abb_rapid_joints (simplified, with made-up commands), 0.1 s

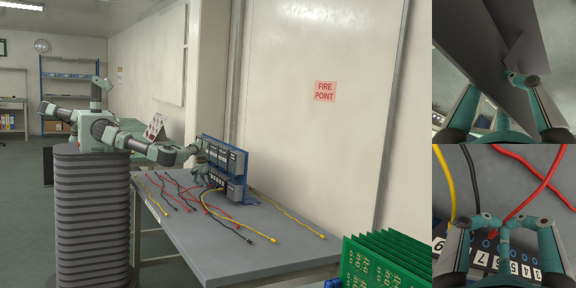R joints 70 45 -71 87 103 -105 -19, 580 -300 41, 16 0 -99, -2 100 0, 4, tips 0 -12 133, 9 7 131, -6 5 133. L joints 78 147 -107 112 -122 68 -136, -64 678 51, -2 25 -97, 3 -97 -25, 0, tips 0 7 146, 5 -6 146, -4 -6 145. Torso joints 374. Base. Camera -179 -2113 650, 40 90 -18, 91 -40 6
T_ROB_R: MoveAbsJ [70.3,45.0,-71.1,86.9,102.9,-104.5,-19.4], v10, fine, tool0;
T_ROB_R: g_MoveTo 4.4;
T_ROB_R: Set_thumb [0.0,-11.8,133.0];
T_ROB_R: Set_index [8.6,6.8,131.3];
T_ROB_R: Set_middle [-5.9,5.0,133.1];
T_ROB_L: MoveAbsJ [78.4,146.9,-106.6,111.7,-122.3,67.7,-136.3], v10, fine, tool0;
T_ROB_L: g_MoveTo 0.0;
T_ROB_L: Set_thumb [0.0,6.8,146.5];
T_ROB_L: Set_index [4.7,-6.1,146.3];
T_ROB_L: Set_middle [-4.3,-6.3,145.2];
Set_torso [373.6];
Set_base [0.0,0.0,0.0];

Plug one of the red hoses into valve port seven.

T_ROB_R: MoveAbsJ [70.4,44.5,-70.6,85.5,103.3,-104.3,-21.5], v60, fine, tool0;
T_ROB_R: g_MoveTo 0.0;
T_ROB_R: Set_thumb [0.0,-6.3,129.5];
T_ROB_R: Set_index [6.4,3.6,129.1];
T_ROB_R: Set_middle [-0.8,0.9,128.1];
T_ROB_L: MoveAbsJ [78.1,147.1,-106.1,112.1,-122.3,67.9,-136.2], v20, fine, tool0;
T_ROB_L: g_MoveTo 57.4;
T_ROB_L: Set_thumb [0.0,-30.7,114.1];
T_ROB_L: Set_index [-35.4,20.8,97.1];
T_ROB_L: Set_middle [33.6,19.7,99.0];
Set_base [0.2,0.0,0.0];
